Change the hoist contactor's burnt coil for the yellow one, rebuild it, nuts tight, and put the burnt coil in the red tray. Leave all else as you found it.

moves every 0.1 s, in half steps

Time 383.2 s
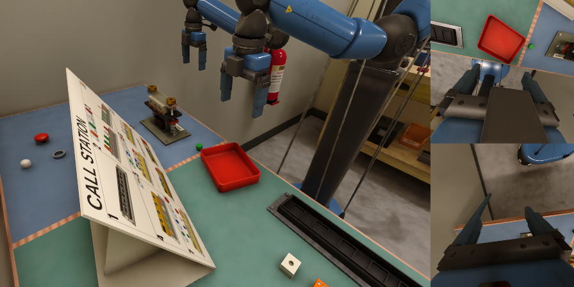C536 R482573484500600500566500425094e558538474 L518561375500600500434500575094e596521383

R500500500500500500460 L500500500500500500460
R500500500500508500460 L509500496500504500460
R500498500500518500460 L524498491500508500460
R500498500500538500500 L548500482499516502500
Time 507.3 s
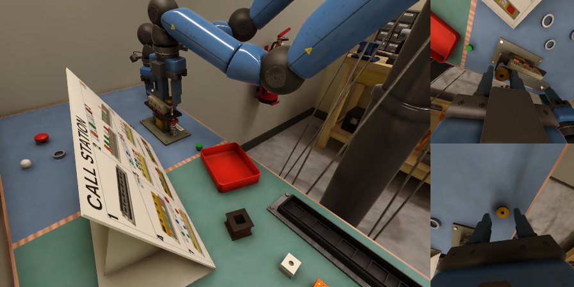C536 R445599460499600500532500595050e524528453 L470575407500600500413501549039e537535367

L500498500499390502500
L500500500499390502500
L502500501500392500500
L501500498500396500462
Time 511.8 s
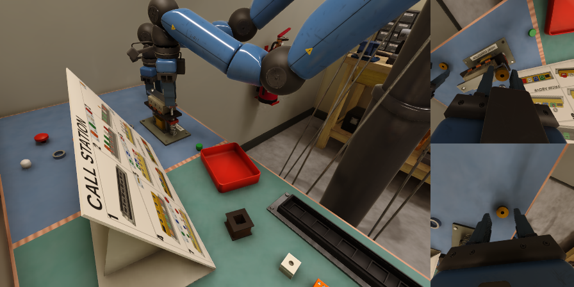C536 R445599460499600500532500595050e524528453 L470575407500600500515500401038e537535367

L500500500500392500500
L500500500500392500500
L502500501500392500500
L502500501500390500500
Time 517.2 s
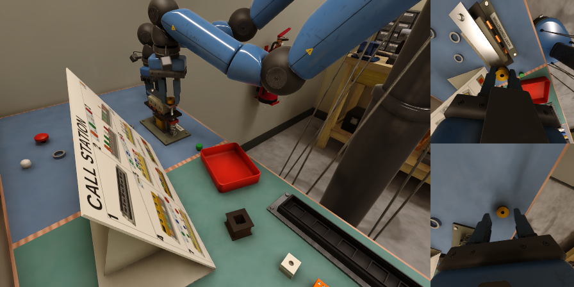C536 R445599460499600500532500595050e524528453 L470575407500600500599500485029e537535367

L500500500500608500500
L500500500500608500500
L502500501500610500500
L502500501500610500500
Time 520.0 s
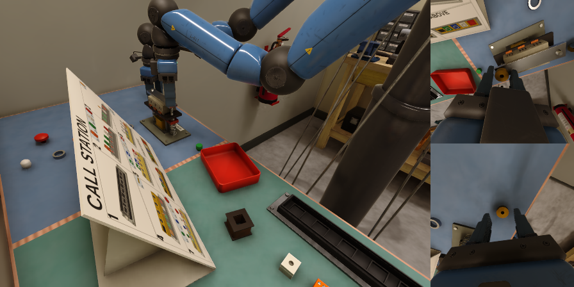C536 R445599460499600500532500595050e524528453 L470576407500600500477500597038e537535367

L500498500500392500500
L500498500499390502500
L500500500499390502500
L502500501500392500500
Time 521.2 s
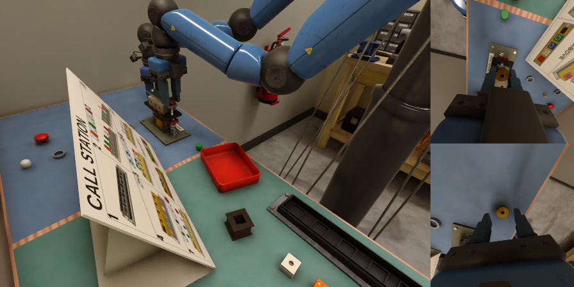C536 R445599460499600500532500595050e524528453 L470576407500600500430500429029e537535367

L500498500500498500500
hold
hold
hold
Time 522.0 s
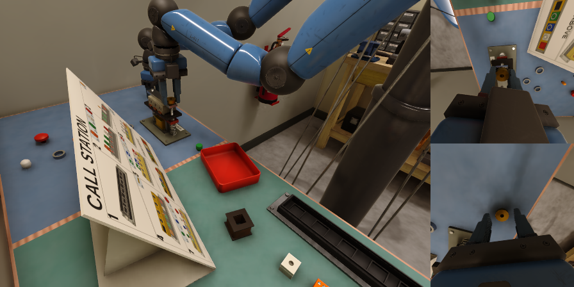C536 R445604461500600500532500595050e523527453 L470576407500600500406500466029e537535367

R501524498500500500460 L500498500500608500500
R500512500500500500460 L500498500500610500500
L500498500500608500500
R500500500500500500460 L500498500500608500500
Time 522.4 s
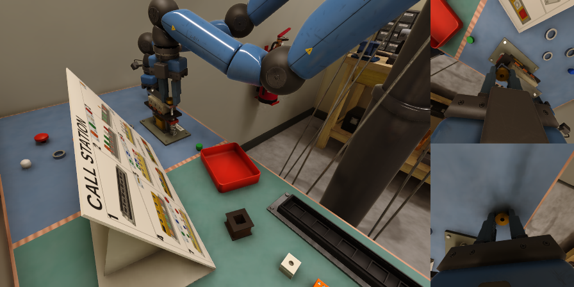C536 R445606461500600500532500595029e521525453 L470576407500600500411500546029e537535367

R503500499500500500470 L500498500500610500500
L500498500500610500500
L500498500500610500500
L500498500500608500500
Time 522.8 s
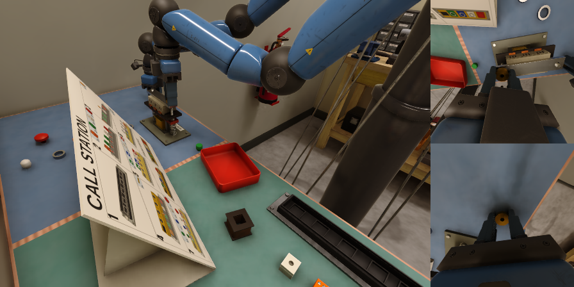C536 R445606461500600500532500595029e522526453 L470576407500600500475500597029e537535367

R500500500 L500498500500608500500
L500498500500610500500
L500498500500610500500
L500498500500610500500
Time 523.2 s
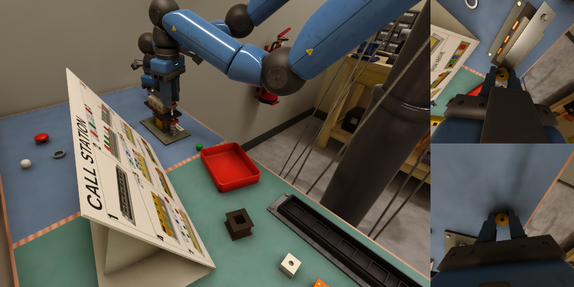C536 R445606461500600500532500595029e522525453 L470576407500600500554500584029e537536367

L500498500500610500500
L499498502500610500500
L499498502500608500500
L499498502500608500500
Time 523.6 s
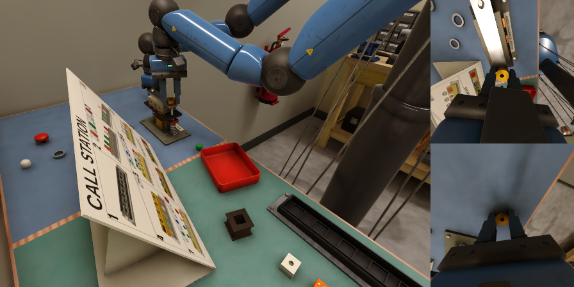C536 R445606460500600500532500595029e522525453 L470576407500600500599500517029e537536367

L500498500500610500500
L500498500500610500500
L500498500500610500500
L500498500500610500500
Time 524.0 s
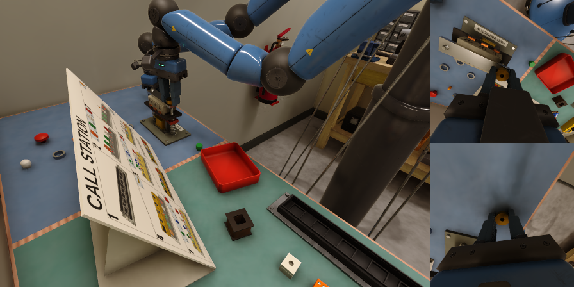C536 R445606460500600500532500595029e522525453 L470576407500600500579500438029e537536367

L500498500500608500500
L502498501500608500500
L502498501500610500500
L502498501500606500500
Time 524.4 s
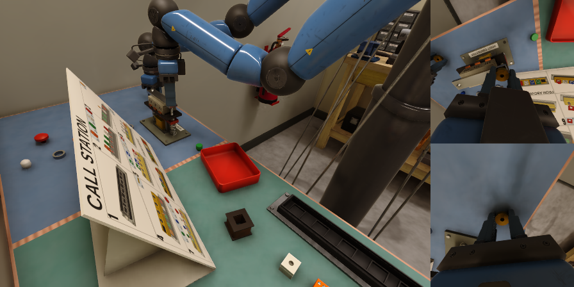C536 R445606461501600500532500595029e522525453 L470576407500600500508500400029e537535367

L500498500500586500500
L500498500500560500500
L500498500500532500500
hold
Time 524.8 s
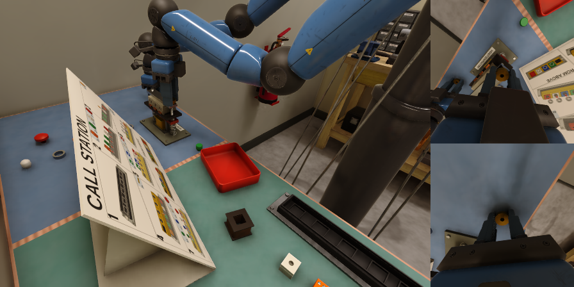C536 R445606461500600500532500595029e522525453 L470576407500600500470500405029e537535367

hold
L500498500500500500517
hold
hold
hold
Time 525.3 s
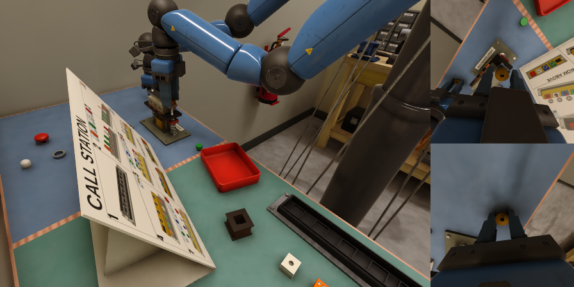C536 R445606461500600500532500595029e522525453 L470576407500600500470500405046e537535367

hold
R500494500 L502492501
R500484500 L503486499499498502500
R501460498 L511480490499494502500
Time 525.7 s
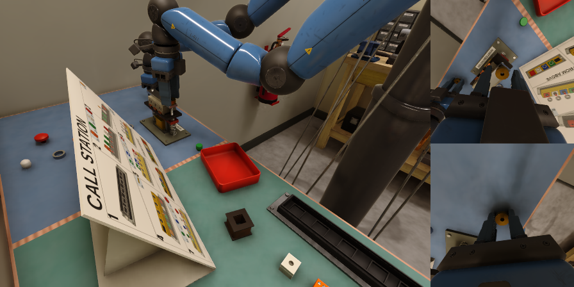C536 R445605461500600500532500595029e522526453 L470574407500600500471500404046e537535367

R503436495 L520478477501490503500
R503418483500496500500 L534482458507482509500
R506410471500494500500 L550490439511474516500
R510406455500492500500 L561496429512468519500
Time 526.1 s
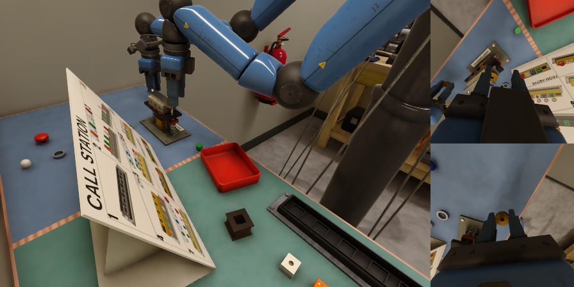C536 R446589457500600500530500595029e526530452 L477571398492600504483503401046e546542360

R513410443500488500500 L563500426511466516500
R515424432500486500500 L561500429509468512500
R515444423499484497500 L555500435508470510500
R515472416499484497500 L540500452506478506500
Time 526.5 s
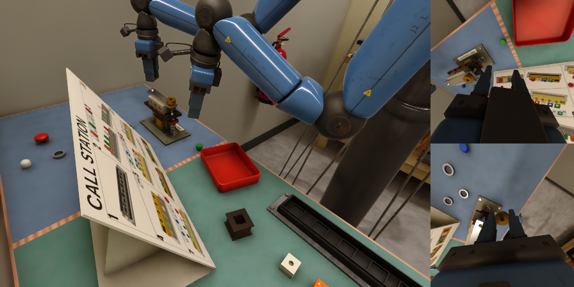C536 R449572443500600500520500598029e527531445 L490570383480598509507511401046e566550348

R514492418500484500500 L525502470503488502500
R512504440500486500500 L510502487502494501500
R506506466498490499500 L502500497
R502506485
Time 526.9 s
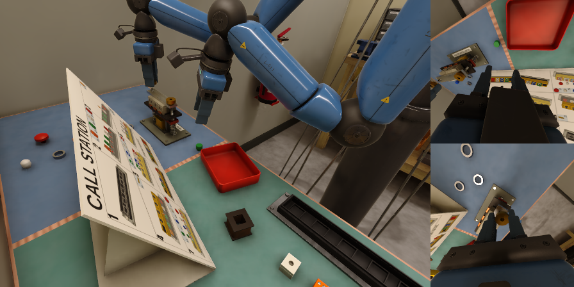C536 R451572429500600500510500600029e528531440 L493571378478597510513513402046e571551345

R500504496
hold
hold
hold
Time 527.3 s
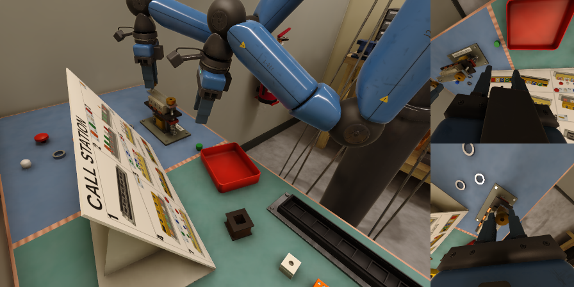C536 R451572429500600500509500600029e528531439 L493570379478597509513512402046e570551345

R500500500
R499502502
R499506502
R500508500
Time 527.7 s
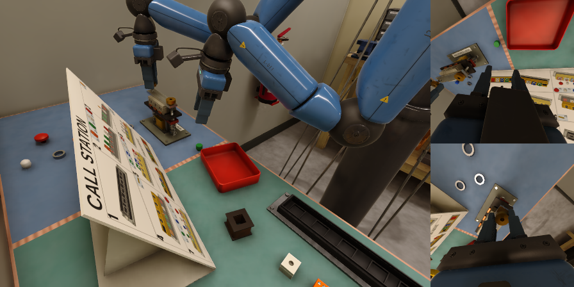C536 R451573429500600500509500600029e528531439 L493570379478597509513512402046e570551345

R502510501
R500510500
R500506500
R500504500
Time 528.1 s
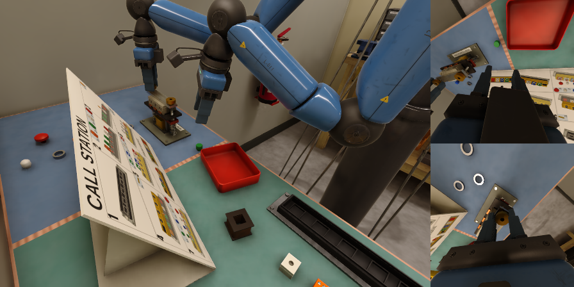C536 R451575429500600500509500600029e528532440 L493570379478597509513512402046e570551345

hold
hold
R500504500500524500500
R500504500502550501500
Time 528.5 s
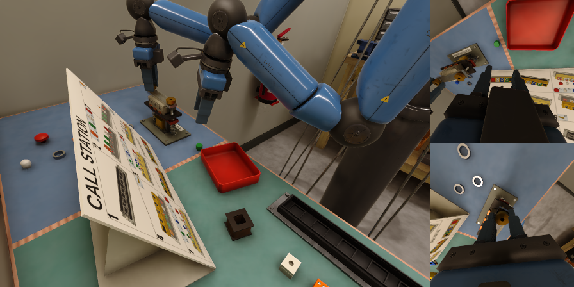C536 R451575429500600500522500598029e528531440 L493570379478597509513512402046e570551345

R500504500500578500500
R500504500500600500500
R500504500500608500500
R501504498500610500500
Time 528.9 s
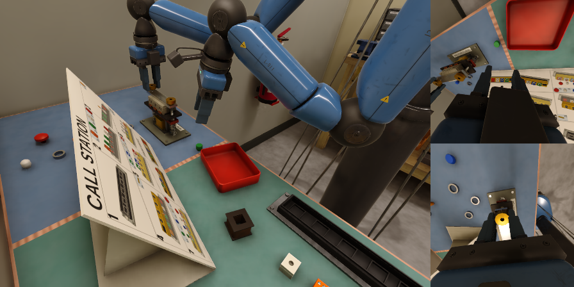C536 R451575429500600500581500558029e529532440 L493570379478597509513512402046e570551345

R501504498500610500500
R501504498500610500500
R501504498500610500500
R501502498500612500500
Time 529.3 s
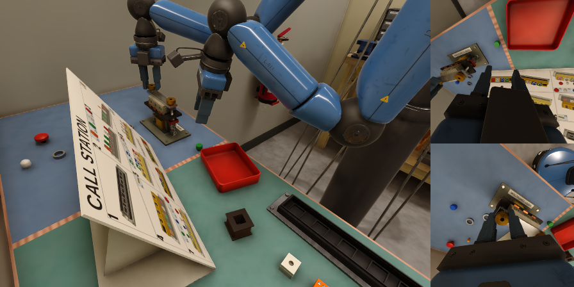C536 R451575429500600500598500479029e529532440 L493570379478597509513512402046e570551345

R498502499500612500500
R498502499500610500500
R498502499500610500500
R498502499500610500500
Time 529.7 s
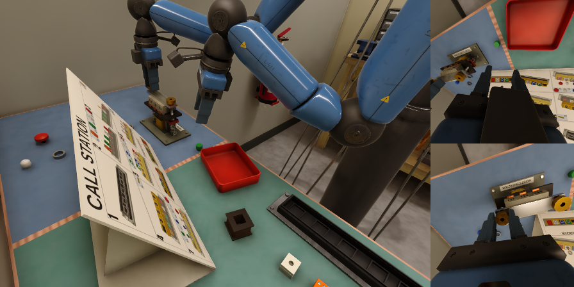C536 R451575429500600500550500413029e529532440 L493570379478597509513512402046e570551345

R498502499500610500500
R498502499500610500500
R498502499500610500500
R498502499500610500500
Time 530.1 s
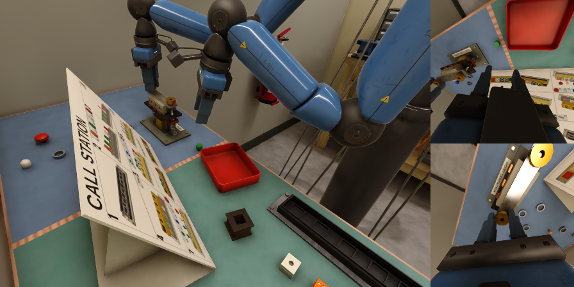C536 R451575429500600500470500405029e529532439 L493570379478597509513512402046e570551345

R497502501500612500500
R499502502500612500500
R499500502500610500500
R499500502500610500500
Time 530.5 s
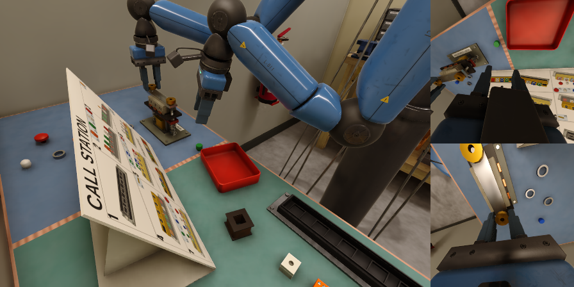C536 R451575428500600500414500449029e529532439 L493570378478597509513513402046e570551345

R499500502500610500500
R499500502500608500500
R499500502500608500500
R502500501500610500500
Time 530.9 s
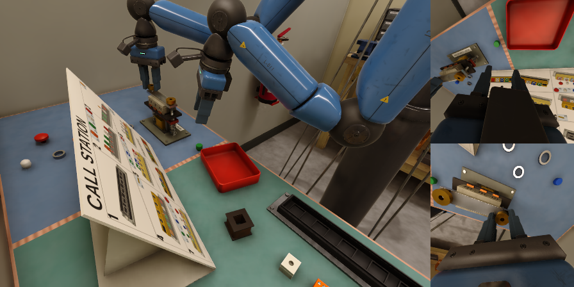C536 R451575428500600500408500539029e529532439 L493570378478597509513513402046e570551345

R502500501500610500500
R502500501500606500510
R502500501500586500509
R502500501500556500500
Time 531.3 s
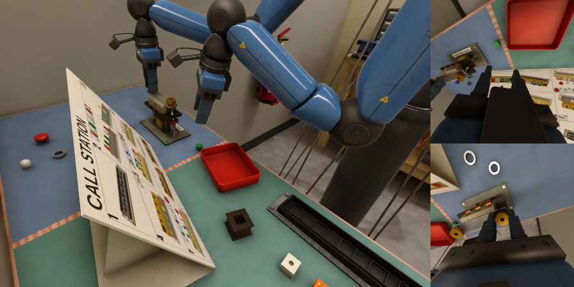C536 R451575429500600500455500589029e529532439 L493570379478597509513512402046e570551345

R502500501500508500500
R502500501500462500500
R500498500500424500500
R500498500500402500500
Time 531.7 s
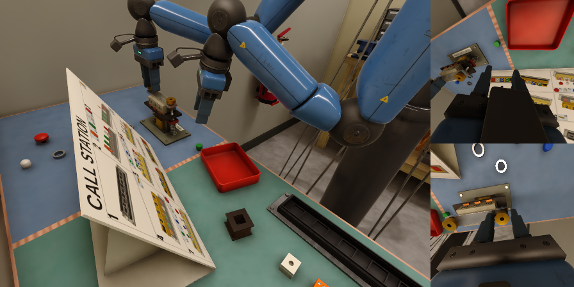C536 R451575429500600500426500568038e529532440 L493570379478597509513512402046e570551345

R500500500500392500500
R500500500500390500500
R500500500500392500500
R500498500500392500500
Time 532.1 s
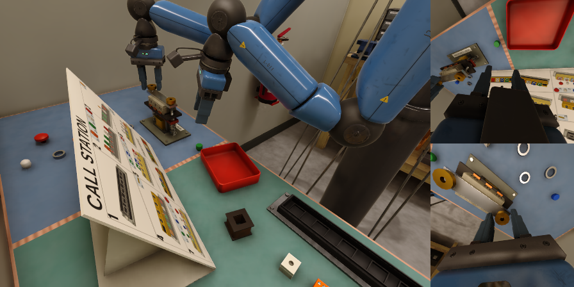C536 R451575429500600500400500492038e529532440 L493570379478597509513512402046e570551345

R501498498500390500500
R501500498500390500500
R500500500500392500500
R500500500500392500500
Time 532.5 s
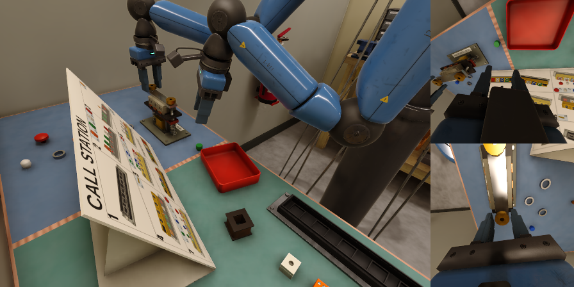C536 R451575429500600500439500421038e529532439 L493570379478597509513512402046e570551345

R500500500500390500500
R502500501500390500500
R502498501500392500500
R500498500500392500500
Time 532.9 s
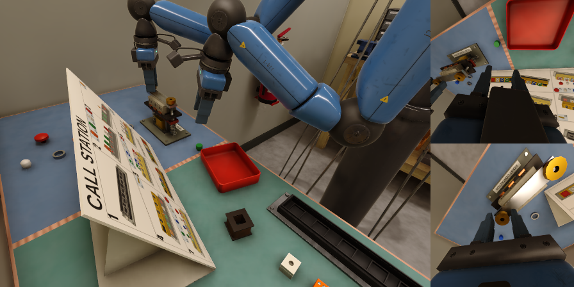C536 R451575429500600500517500401038e529532440 L493570379478597509513512402046e570551345

R500500500500390500500
R500500500500390500500
R500500500502390501500
R500500500502392501500
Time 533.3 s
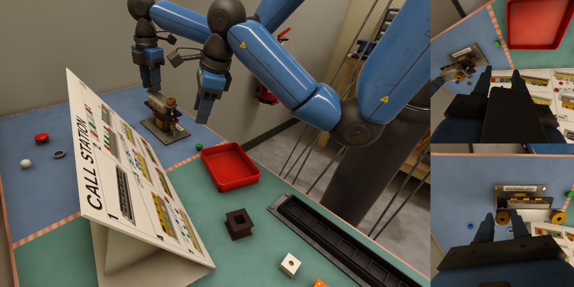C536 R451575429500600500585500447038e529532440 L493570379478597509513512402046e570551345

R503500499500392500500
R502498501500390500500
R500498500500390500500
R500500500500392500500
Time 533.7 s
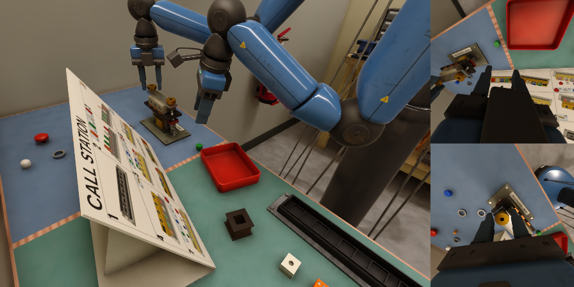C536 R451575429500600500596500527038e529532440 L493570379478597509513512402046e570551345

R500500500500392500500
R500500500500390500500
R500500500500390500500
R500500500500396500462
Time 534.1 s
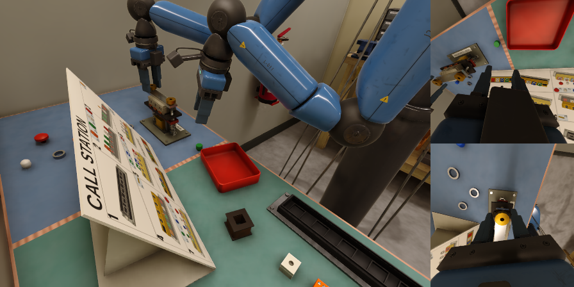C536 R451575429500600500546500589038e529532440 L493570379478597509513512402046e570551345

R500498500500416500500
R500498500500440500500
R500500500500468500500
hold
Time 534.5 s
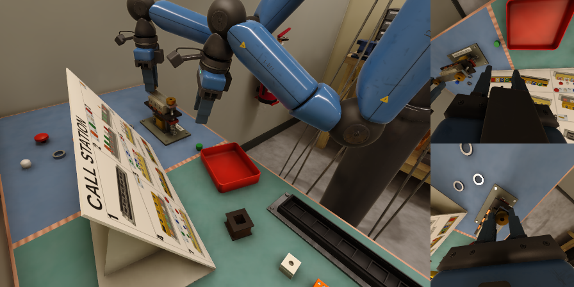C536 R451575429500600500510500600029e529532440 L493570379478597509513512402046e570551345

hold
R500500500500500500500
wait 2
R500500500500524500500
R500500500500550500500
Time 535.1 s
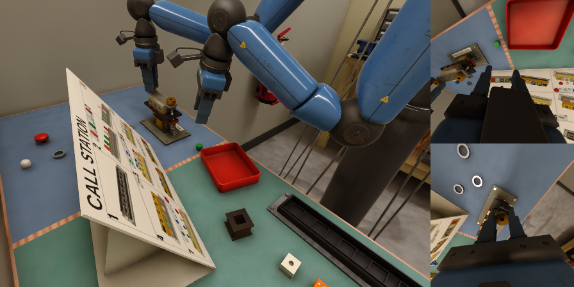C536 R451575429500600500522500598028e529532439 L493570379478597509513512402046e570551345

R500500500500578500500
R500500500502598501500
R500500500502606501500
R500500500500610500500
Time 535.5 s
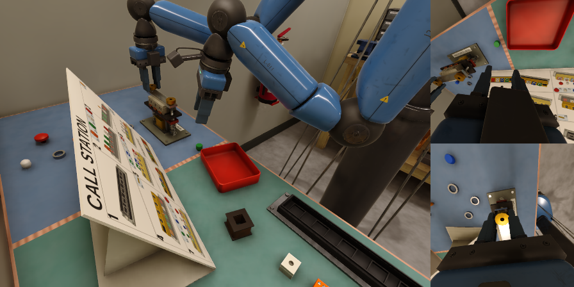C536 R451575429500600500582500557028e529532439 L493570379478597509513512402046e570551345

R500500500500610500500
R500500500500608500500
R500500500500608500500
R500500500500610500500
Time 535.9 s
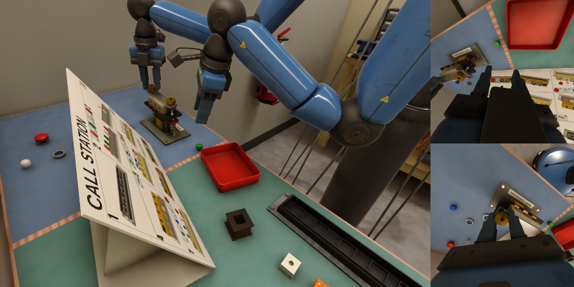C536 R451575429500600500598500478028e529532440 L493570379478597509513512402046e570551345

R500500500500610500500
R500500500500610500500
R500500500500610500500
R500500500500610500500
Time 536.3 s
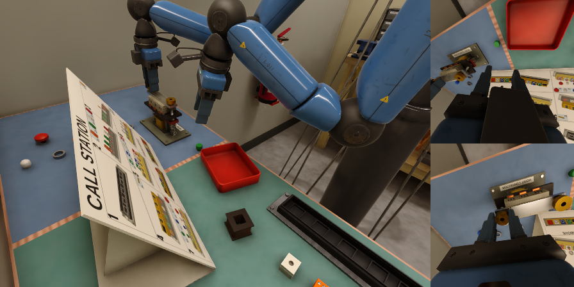C536 R451575429500600500549500413028e529532440 L493570379478597509513512402046e570551345

R500500500500608500500
R500500500500608500500
R500500500500610500500
R500500500500610500500
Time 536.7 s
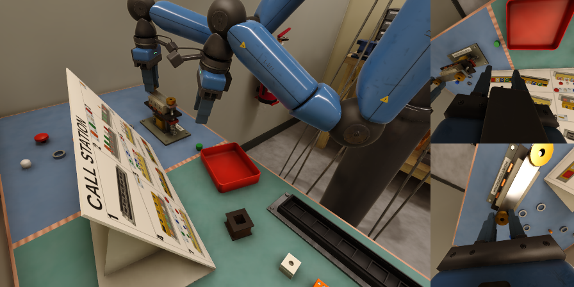C536 R451575429500600500469500405028e529532440 L493570379478597509513512402046e570551345

R500500500500610500500
R500500500500608500500
R500500500500608500500
R500500500500610500500
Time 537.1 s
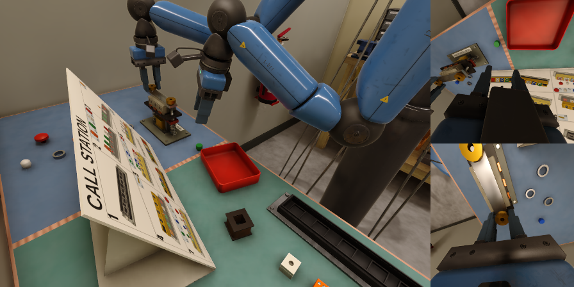C536 R451575429500600500409500458028e529532439 L493570379478597509513512402046e570551345

R500500500500610500500
R500500500500610500500
R500500500500610500500
R500500500500608500500
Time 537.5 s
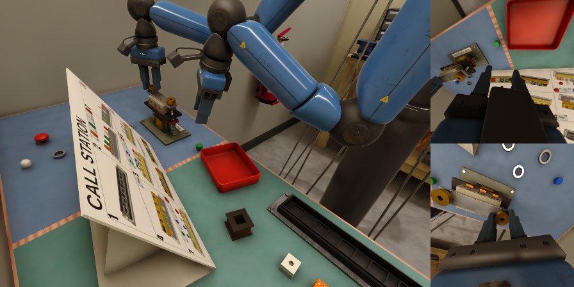C536 R451575429500600500408500539028e529532439 L493570379478597509513512402046e570551345

R500500500500608500500
R502500501500606500510
R502500501500586500500
R502500501500556500500
